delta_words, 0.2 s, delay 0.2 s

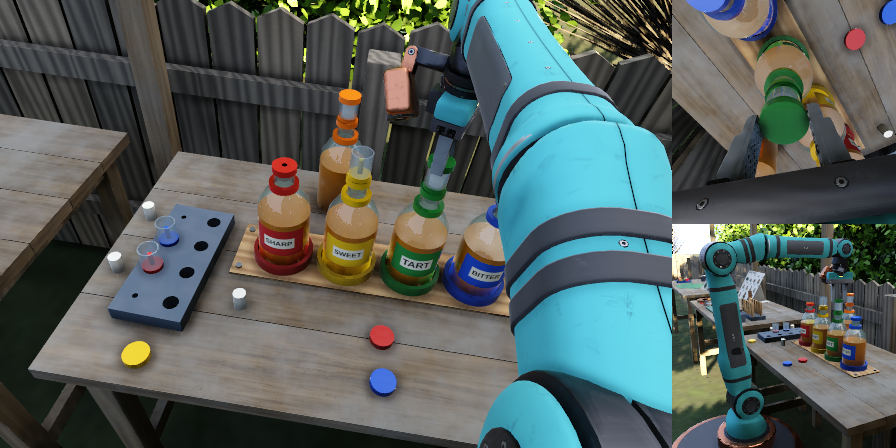R 208 399 581, 0 100 0, -46 0 -89, 43. Camera 691, 6 69 72, 100 -9 0

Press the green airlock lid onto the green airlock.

R down 14 away 1 close 12
